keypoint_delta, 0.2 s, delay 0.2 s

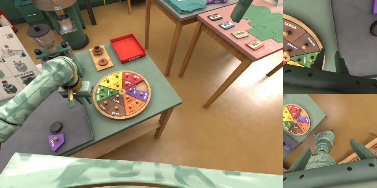R 220 113 224, 0 100 0, 100 0 -7, 110. L -250 521 285, 1 100 1, -100 2 -2, 28. Base. Camera 1398, 0 85 53, 100 0 0

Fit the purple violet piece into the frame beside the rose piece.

R500500500500500500500500500 L428503416512500468487500531 B500500500
